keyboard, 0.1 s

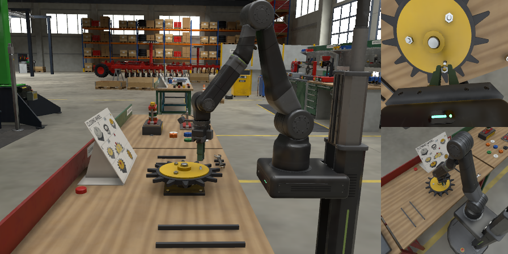R 45 380 1290, 0 100 0, 31 0 95, 16. Base. Camera 510, 0 19 98, 100 -1 0

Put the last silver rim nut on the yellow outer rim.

> f8 x16
